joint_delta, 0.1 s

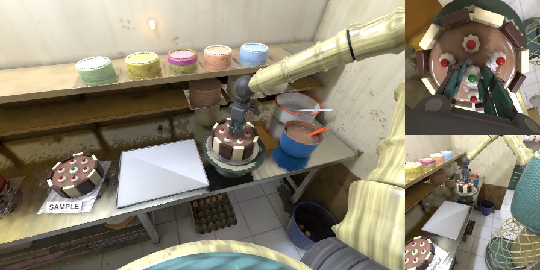R joints 138 47 19 111 113 50 -4, 681 -387 1072, 3 3 -100, -64 76 0, 36. Torso joints 788. Base. Camera 129 -29 1641, 69 -23 -69, -32 -95 0

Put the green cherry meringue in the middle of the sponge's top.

R496497494501497487502497
